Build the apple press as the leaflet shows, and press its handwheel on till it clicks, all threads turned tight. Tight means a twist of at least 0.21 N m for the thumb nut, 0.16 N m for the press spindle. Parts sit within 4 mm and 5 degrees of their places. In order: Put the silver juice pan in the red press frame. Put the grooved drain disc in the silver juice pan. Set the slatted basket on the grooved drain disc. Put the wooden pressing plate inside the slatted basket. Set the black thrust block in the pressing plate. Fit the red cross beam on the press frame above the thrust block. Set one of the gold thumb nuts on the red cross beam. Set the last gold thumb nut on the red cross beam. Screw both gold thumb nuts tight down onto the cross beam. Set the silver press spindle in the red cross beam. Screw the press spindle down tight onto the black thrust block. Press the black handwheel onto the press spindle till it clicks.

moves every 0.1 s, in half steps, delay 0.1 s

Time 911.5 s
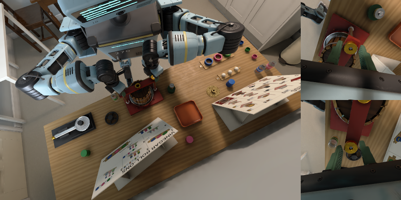C569 R444670327500600500583500444040e368619317 L491670349500600500573500431040e567612356

R500500500500436500500 L500500500500436500500
hold
hold
R500500500500500500500 L500500500500500500500
hold
R500500500
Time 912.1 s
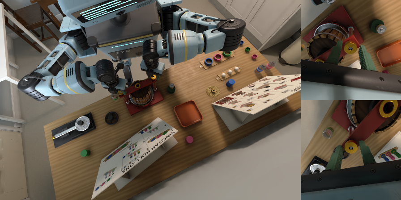C569 R444670327500600500598500480040e369621317 L491670349500600500593500464040e567609357

R500500500500502500460 L500500500500502500460
R500500500500512500500 L500500500500514500500
R500500500500528500500 L500500500500530500500
R498500501500558500500 L502500499500562500500
R500500500500584500500e500482504 L502500499500592500500e500520494
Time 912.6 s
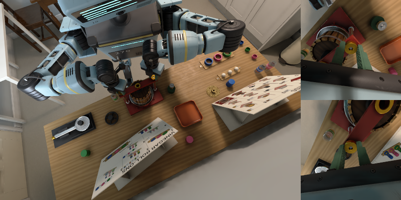C569 R444670327500600500594500465027e369621317 L491670349500600500586500449027e567610357

R500500500500596500500 L502500499500606500500
R500502500500598500500 L500500500500608500500
R500502500500598500500e500480504 L500500500499608498500e500516494
R500500500500598500500 L500500500498608501500
R500502500500596500500 L500500500498606501500
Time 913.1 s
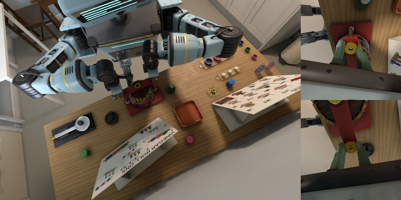C569 R444670327500600499529500404027e368616318 L491670349500600500502500400027e567616355

R500502500500596500500 L500500500498606501500
R500502500500598500500e500478506 L500500500498608501500e497514493
R500502500500598500500 L500500500498608501500
R499502498500598500500 L500500500498606501500
R499502498500598500500 L500500500498608501500
